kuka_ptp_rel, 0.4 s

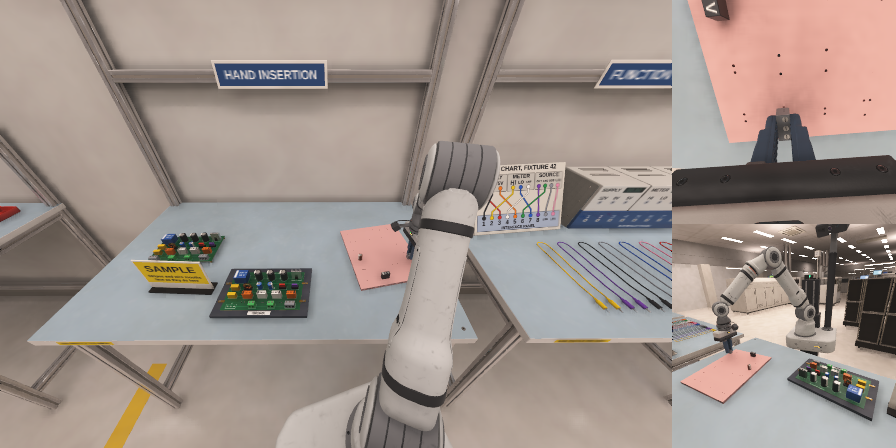R joints 37 32 102 0 46 58, 490 -324 52, 1 0 -100, 100 -9 1, 13. Torso joints 474. Base. Head -17 38. Camera 7 123 658, 75 -24 -61, -30 -95 0

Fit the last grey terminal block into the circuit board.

PTP_REL {A1 -6.87, A2 -7.82, A3 5.62, A4 -0.24, A5 2.57, A6 7.51}
GRIP(0.0)
